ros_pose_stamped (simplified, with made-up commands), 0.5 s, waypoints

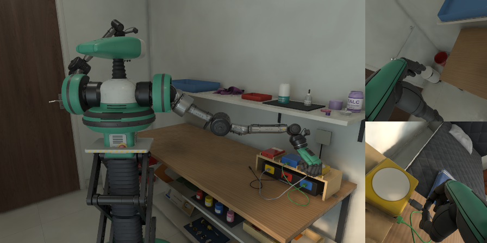R -114 -868 112, 5 5 -100, -79 -61 -7, 0, tips 17 37 106, 19 52 108, 6 44 67, -10 42 60, -22 41 54. L 484 77 625, 0 0 -100, -100 0 0, 96, tips 15 12 123, 21 -106 124, 4 -106 125, -13 -107 122, -28 -104 102. Base. Camera -1097 -319 636, 97 2 -26, 2 -100 -1
right_pose: {position: {x: -0.1144, y: -0.8676, z: 0.1123}, orientation: {x: -0.897, y: 0.441, z: -0.012, w: 0.035}}
right_gripper: {position: 0.0000}
right_thumb: {thumb_x: 0.0170, thumb_y: 0.0371, thumb_z: 0.1064}
right_index: {index_x: 0.0191, index_y: 0.0519, index_z: 0.1080}
right_middle: {middle_x: 0.0063, middle_y: 0.0441, middle_z: 0.0672}
right_ring: {ring_x: -0.0096, ring_y: 0.0419, ring_z: 0.0601}
right_little: {little_x: -0.0215, little_y: 0.0408, little_z: 0.0543}
left_pose: {position: {x: 0.4842, y: 0.0769, z: 0.6253}, orientation: {x: 0.707, y: -0.707, z: -0.002, w: 0.001}}
left_gripper: {position: 0.0960}
left_thumb: {thumb_x: 0.0150, thumb_y: 0.0120, thumb_z: 0.1231}
left_index: {index_x: 0.0211, index_y: -0.1057, index_z: 0.1242}
left_middle: {middle_x: 0.0040, middle_y: -0.1062, middle_z: 0.1253}
left_ring: {ring_x: -0.0125, ring_y: -0.1069, ring_z: 0.1215}
left_little: {little_x: -0.0281, little_y: -0.1044, little_z: 0.1022}
base: {forward: 0.0000, left: 0.0000, turn_left: 0.000}

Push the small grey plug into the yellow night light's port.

right_pose: {position: {x: -0.1117, y: -0.8704, z: 0.1126}, orientation: {x: -0.897, y: 0.441, z: -0.012, w: 0.035}}
right_thumb: {thumb_x: 0.0172, thumb_y: 0.0401, thumb_z: 0.1047}
right_index: {index_x: 0.0200, index_y: 0.0484, index_z: 0.1059}
right_middle: {middle_x: 0.0064, middle_y: 0.0440, middle_z: 0.0670}
right_ring: {ring_x: -0.0097, ring_y: 0.0418, ring_z: 0.0601}
right_little: {little_x: -0.0208, little_y: 0.0409, little_z: 0.0536}
left_pose: {position: {x: 0.4842, y: 0.0770, z: 0.6252}, orientation: {x: 0.707, y: -0.707, z: -0.002, w: 0.001}}
base: {forward: 0.0001, left: -0.0002, turn_left: 0.001}
